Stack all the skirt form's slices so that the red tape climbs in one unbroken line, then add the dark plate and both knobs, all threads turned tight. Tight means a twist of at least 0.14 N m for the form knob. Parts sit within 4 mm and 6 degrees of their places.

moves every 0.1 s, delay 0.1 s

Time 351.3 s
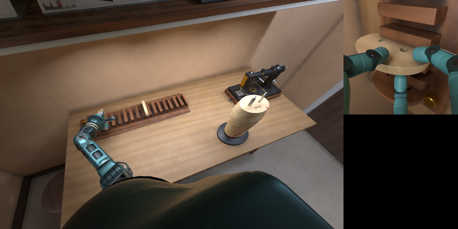C554 R391675366479577560479557420036t500474653i523513653m477513653e451630276 E464554

hold
R500500500
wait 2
Rt500504500i497498500m503498500
Rt500506500i495497500m505497500
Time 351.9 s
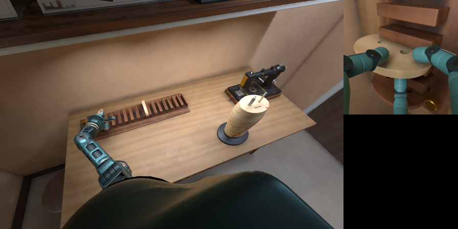C554 R391676367479577560479557420036t500474653i523513653m477513653e450629277 E464554

Rt500506500
R501500500t500506500i495497500m505497500
R501500500499499501500t500506500i495497500m501499500
Rt500506499i495497499
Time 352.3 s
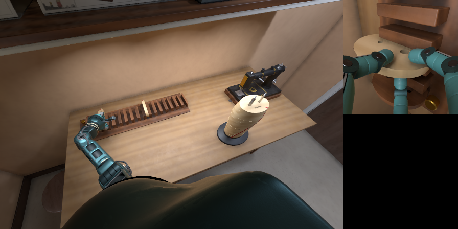C554 R391676367478577560479556420025t500481653i517510653m480511653e450629277 E464554

Rt500507499i497498499
R500500501500499500500t500507499i500500499
R501500501500498501500m502499499
R501500500500497501500t500507499
